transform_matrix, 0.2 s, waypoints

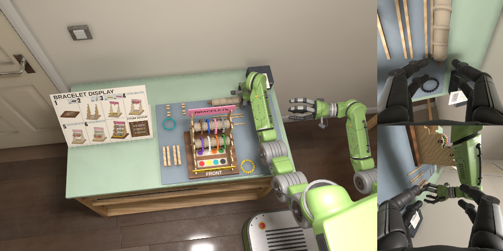R 546 78 226, 24 94 -24, -2 25 97, 78, tips 19 -47 146, 18 47 147, -18 47 147, -18 -47 147. L 712 240 90, 28 -1 -96, 96 3 28, 45, tips 19 30 147, 18 -31 146, -18 -31 146, -18 31 147. Base. Camera -45 622 1474, 41 -6 -91, -12 -99 1
right matrix: -0.971 -0.021 0.237 0.546 0.225 0.247 0.943 0.078 -0.078 0.969 -0.235 0.226; gripper: 0.078; thumb: 0.019 -0.047 0.146; index: 0.018 0.047 0.147; middle: -0.018 0.047 0.147; ring: -0.018 -0.047 0.147
left matrix: -0.029 0.961 0.276 0.712 0.999 0.034 -0.014 0.240 -0.022 0.276 -0.961 0.090; gripper: 0.045; thumb: 0.019 0.030 0.147; index: 0.018 -0.031 0.146; middle: -0.018 -0.031 0.146; ring: -0.018 0.031 0.147
base: 0.000 0.000 0.000

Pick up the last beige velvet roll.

right matrix: -0.971 -0.021 0.237 0.546 0.224 0.247 0.943 0.078 -0.078 0.969 -0.235 0.226; thumb: 0.019 -0.047 0.147; ring: -0.018 -0.048 0.147
left matrix: 0.004 0.964 0.268 0.713 1.000 -0.003 -0.004 0.242 -0.003 0.268 -0.964 0.083
